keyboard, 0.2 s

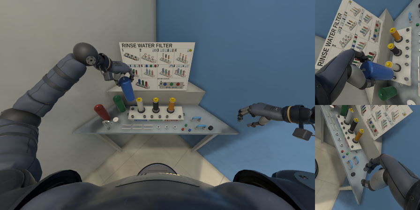R 417 453 221, 0 100 0, -61 0 79, 25, tips 15 27 125, 23 66 126, 7 67 126, -10 41 66, -21 39 60. L -174 390 425, -11 99 13, -77 -1 -63, 50, tips 15 -13 124, 24 -79 125, 7 -79 125, -10 -43 56, -22 -41 51. Base. Head 0 55. Camera 736, 0 82 57, 100 0 0

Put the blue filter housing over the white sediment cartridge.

L> d32 f3 w11 x15
